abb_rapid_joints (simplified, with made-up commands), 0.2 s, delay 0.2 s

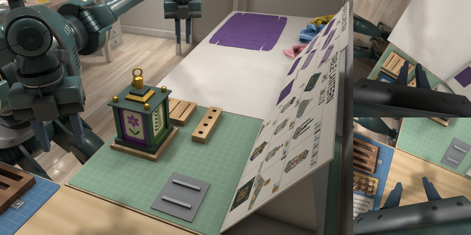R joints 129 61 -102 112 -64 104 -72, 376 -274 205, 0 0 -100, 83 56 0, 50. L joints 124 62 -97 110 114 -106 -14, 382 281 204, 0 0 -100, 91 42 0, 18. Torso joints 256. Base. Camera 761 -589 563, -35 74 -57, 91 41 -3
T_ROB_R: MoveAbsJ [129.3,61.0,-102.1,111.6,-64.1,103.7,-72.4], v10, fine, tool0;
T_ROB_R: g_MoveTo 50.2;
T_ROB_L: MoveAbsJ [124.3,61.6,-96.8,110.0,114.0,-106.2,-14.2], v10, fine, tool0;
T_ROB_L: g_MoveTo 17.8;
Set_torso [256.3];
Set_base [0.0,0.0,0.0];

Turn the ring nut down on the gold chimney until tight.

T_ROB_R: MoveAbsJ [128.9,61.5,-102.2,111.7,-64.5,103.6,-73.6], v10, fine, tool0;
